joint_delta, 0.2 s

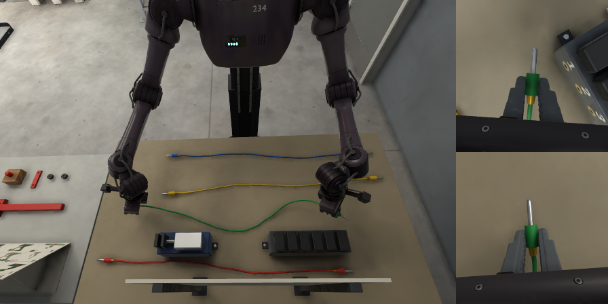R joints 17 27 -1 72 -49 -84 130, 511 -441 57, 2 -38 -93, -100 -5 -1, 15. L joints 21 21 -13 81 -58 -86 121, 554 291 92, 21 31 -93, 82 -57 0, 14. Torso joints 893. Base. Camera 789 -27 922, -50 -5 -86, 0 100 -6

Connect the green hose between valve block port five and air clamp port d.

R475501509563442512452485 L489501476530483515476486 B500500500
